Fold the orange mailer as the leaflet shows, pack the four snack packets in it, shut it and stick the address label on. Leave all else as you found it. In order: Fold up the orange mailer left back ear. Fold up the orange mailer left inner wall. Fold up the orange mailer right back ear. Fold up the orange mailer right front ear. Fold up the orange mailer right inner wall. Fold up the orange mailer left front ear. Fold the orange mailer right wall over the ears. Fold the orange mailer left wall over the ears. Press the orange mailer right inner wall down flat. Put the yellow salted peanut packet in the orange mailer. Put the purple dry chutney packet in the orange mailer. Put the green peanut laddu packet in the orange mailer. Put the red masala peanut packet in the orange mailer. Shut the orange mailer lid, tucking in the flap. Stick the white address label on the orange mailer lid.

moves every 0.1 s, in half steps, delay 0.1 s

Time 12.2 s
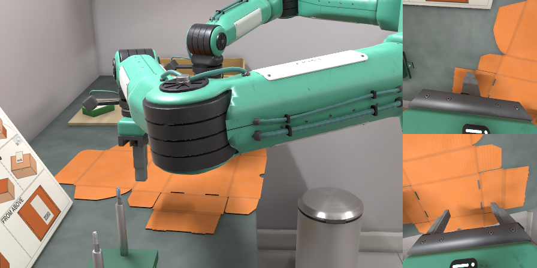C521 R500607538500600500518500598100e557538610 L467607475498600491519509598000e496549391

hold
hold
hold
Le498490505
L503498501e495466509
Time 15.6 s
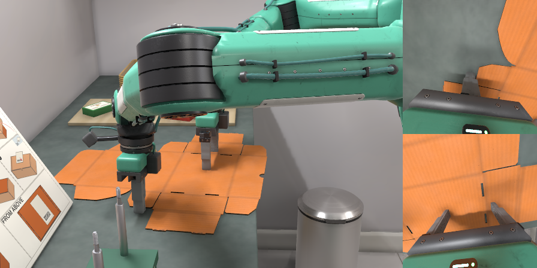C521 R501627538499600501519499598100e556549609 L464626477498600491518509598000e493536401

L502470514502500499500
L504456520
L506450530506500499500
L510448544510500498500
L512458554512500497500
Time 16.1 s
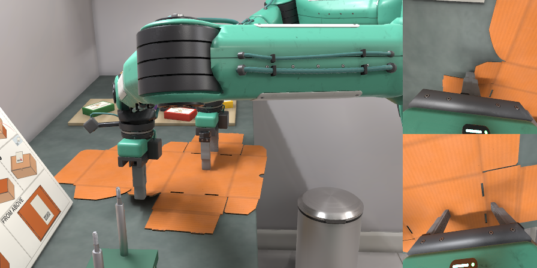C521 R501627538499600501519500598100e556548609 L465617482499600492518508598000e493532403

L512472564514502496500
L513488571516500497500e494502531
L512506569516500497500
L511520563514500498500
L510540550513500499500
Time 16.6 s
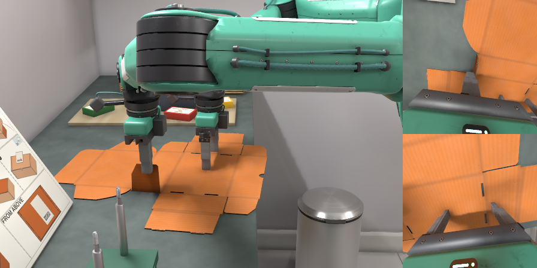C521 R501627538499600501519500598100e556548609 L468613498501600504518496598000e492533410

L508548538511500500500
L505548522506500499500
L504542514
L502528506
L503508501
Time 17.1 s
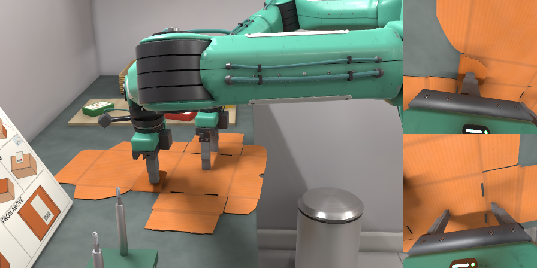C521 R501627538499600501519500598100e556548609 L470624505502599510518490598000e491540414

L508464499497500499500
L518416492494500501500
L535396476492500501500e507432475
L557412456490500502500
L575452436490500502500
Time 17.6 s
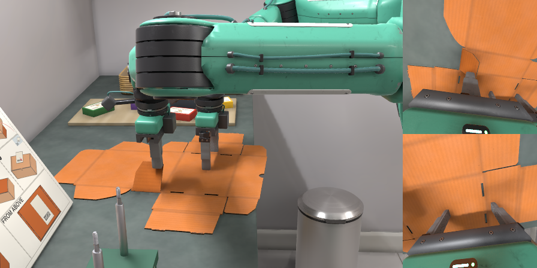C521 R501627538499600501519500598100e556548609 L473611503501600507518493598000e492532411

L584488423492500501500
L589514418491500499500
L589526418491500499500e516498445
L589536423491500499500e515502452
L587546424491500499500
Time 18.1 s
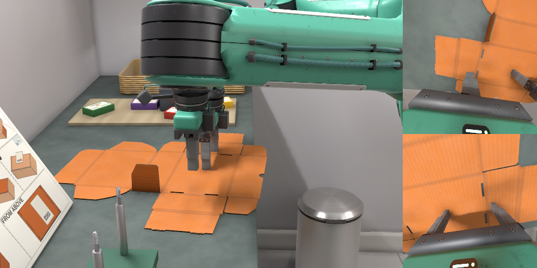C521 R501627538499600501519500598100e556548609 L496609482499600498518502598000e496526393

L577562435492500501500
L559574449492500501500
L534562472494500501500
L513538490
L504516498
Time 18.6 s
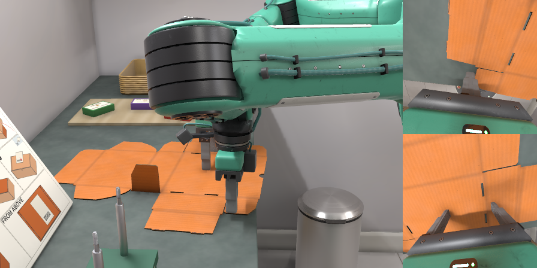C521 R501627538499600501519500598100e556548609 L511625468498600492518508598000e497534389

L500506500
hold
hold
L501498502
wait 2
L498500501
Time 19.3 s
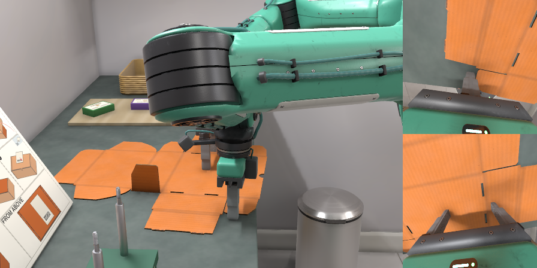C521 R501627538499600501519500598100e556548609 L511626468498600492518508598000e497534389

hold
hold
hold
L503498512
L504494520e492494527
L503484518
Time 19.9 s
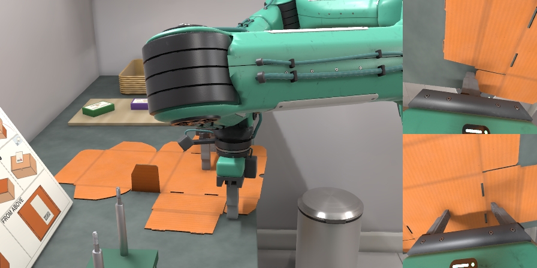C521 R501627538499600501519499598100e556548609 L511626470498600492518509598000e496534392

L502470514
L504456520504500498500
L504452529506500499500
L506454541508500499500
L508460544510500498500
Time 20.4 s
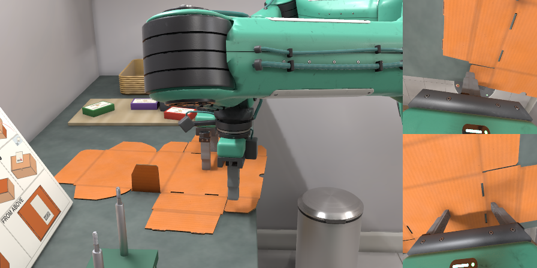C521 R501627538499600501519500598100e556548609 L512617474499600493518507598000e496530393

L509468553513500499500
L511482561514500498500e491498530
L512504564514500496500e487510536
L511522563514500496500e487522540
L509540551513500499500
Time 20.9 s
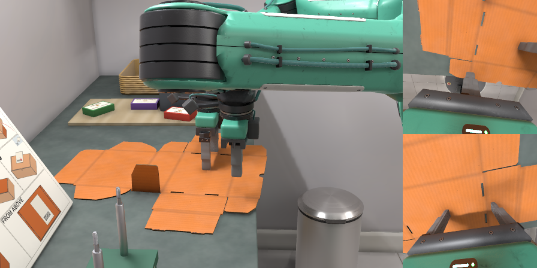C521 R501627538499600501519499598100e556548609 L515614491502600505518495598000e493530402

L507548536511500500500
L507548521
L503542512504500498500
L502528506
L501508502
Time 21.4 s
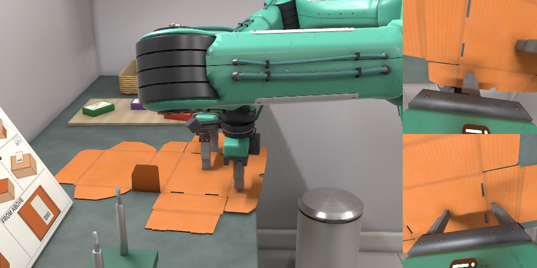C521 R501627538499600501519500598100e556548609 L516625496503599510518489598000e492538406

L492456501496500502500
L481410497493500503500
L469396474490500502500
L460416443492500501500e521442443
L453454411492500501500
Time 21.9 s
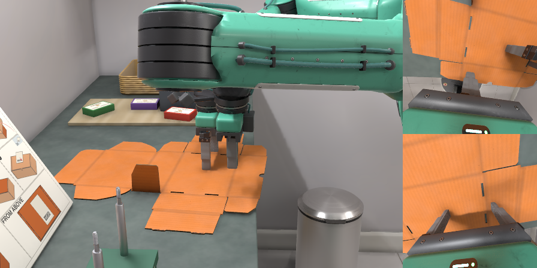C521 R501627538499600501519500598100e556548608 L510607491501600505518495598000e494526400

L450486393490500502500
L446508388489500500500
L443518392489500500500
L437534403490500502500e531514435
L432550416490500502500e522518454
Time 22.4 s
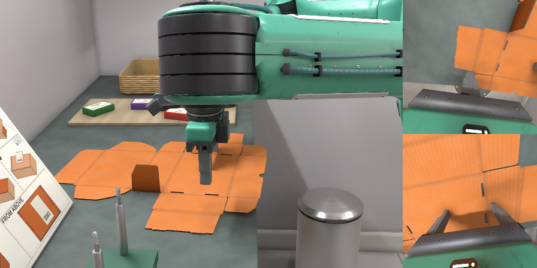C521 R501627538499600501519500598100e556548609 L495609464500600497519503598000e503527377

L435570434490500502500e507528482
L448584450492500501500e498536496
L471570473494500502500
L490542491
L501518502
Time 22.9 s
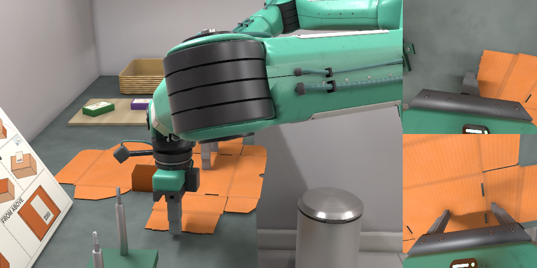C521 R501627538499600501519499598100e556548609 L483626453499600492518508598000e504534374

hold
hold
L504498514
L507494525
L505484522
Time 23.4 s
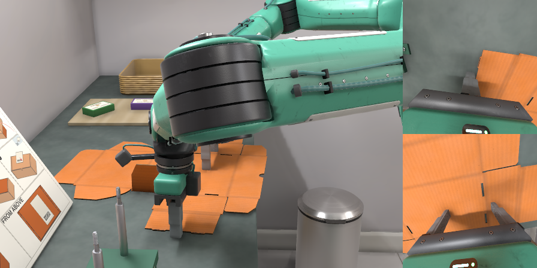C521 R501627538499600501519499598100e556548609 L484626454498600492518508598000e503534375

L503470512
L503456518502500499500
L505452526506500498500
L506452541
L509458551508500499500e488480529
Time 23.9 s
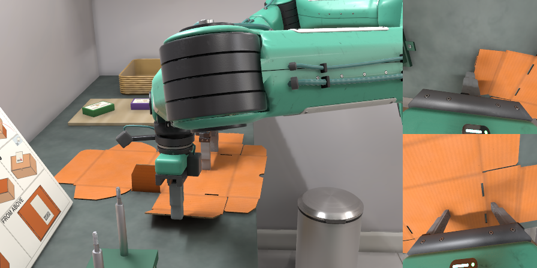C521 R501627538499600501519499598100e556548609 L485616459499600492518508598000e502530377

L510468563511500500500
L510484565513500499500
L509510561514502498500
L508530549514502498500
L504524531514500498500
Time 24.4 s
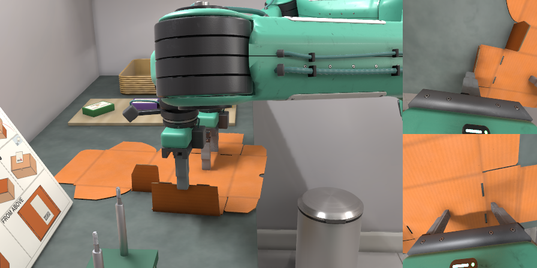C521 R501627538499600501519500598100e556548608 L488610472500600501518499598000e500528383

L502510514514500496500
L502472525516500497500
L508454540519500498500
L512458558519500498500
L513468571518500497500e488496527
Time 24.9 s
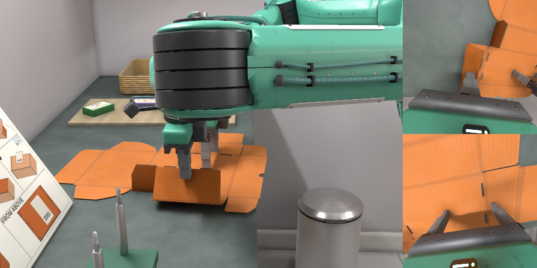C521 R501627538499600501519499598100e556548609 L489606482503599517518483597000e500530383

L514484579516500497500e481500543
L514498579512500497500e478506555
L514510573
L511512563
L511492530493500503500
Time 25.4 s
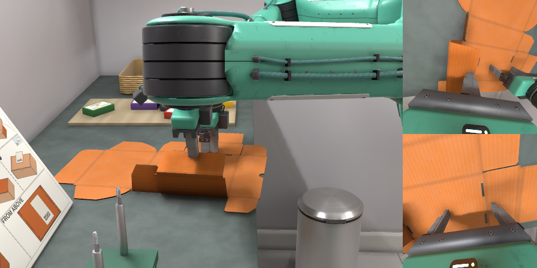C521 R501627538499600501519499598100e556548609 L492605499505597525518475595000e496531393

L512466502480500504500
L513452486474500505500
L511454485476500504500
L507470491486500502500
L503488497
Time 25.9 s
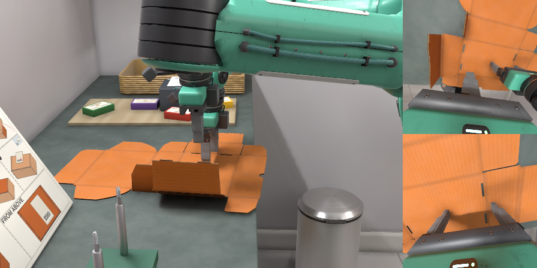C521 R501627538499600501519500598100e556548609 L495596499502600508518492598000e494522403

hold
hold
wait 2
L502502499
hold
hold
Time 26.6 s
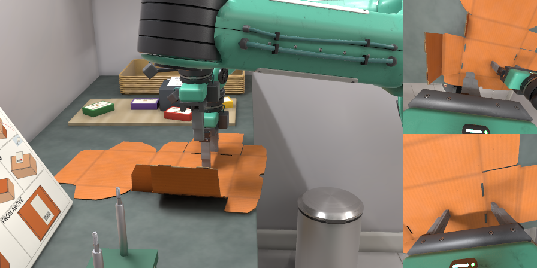C521 R501627538499600501519500598100e556548609 L496596498502600507518492598000e494522403

hold
R496470521502498499460 L500514500498468501540e498498512
R487428545504498498460 L500528500497434499540e497500519
R467418575504500500460 L503534501497420497540e496500517
R454446596504500500500 L504532500497418499540e495506519
R443480607506500499460 L504534500496418500535e494508522
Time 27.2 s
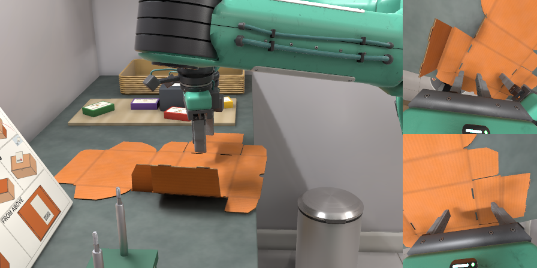C521 R496615549500600503519497598086e560541613 L495602498500600505474495596050e494522406

R438508605506500498460 L503536501497418497500
R442546588506500499460 L500536500497416497500
R454574565506500499464 L502534499497418499500
R476568534e487532484 L502534499497418499500
R494542511 L504536498497422499500e495514519
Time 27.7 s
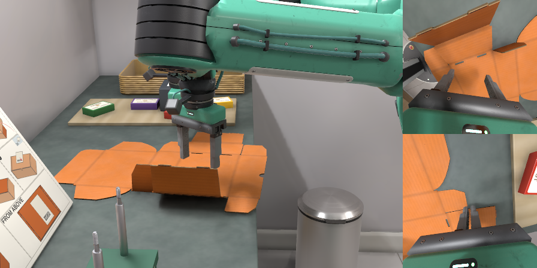C521 R483624573502600508519492598000e560546613 L495611499500600501415499553074e493525411

R502518499 L504534498497442499500
R503506497 L503532501498466501500
L500536500500486500500
L502538499
L502540499500500500500
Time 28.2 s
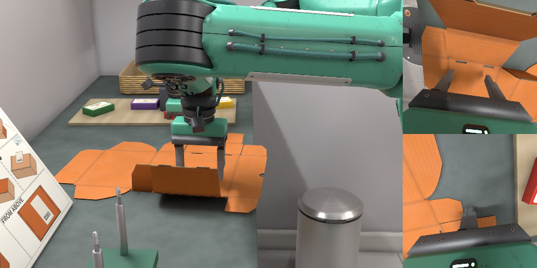C521 R482627573501600508519492598000e560547612 L495621499500600500402500519074e492530414

L502540499
L502528499
hold
hold
R499502487
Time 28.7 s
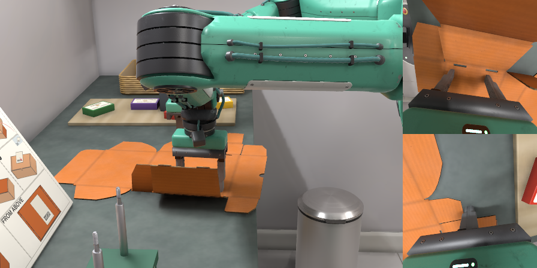C521 R482627573501600509519491598000e560547612 L496626499500600500402500519074e491532415

R497498477500502500500 L502516499
R497486477
R498470486
R498456479496500502500
R496450471494498501500 L502516499
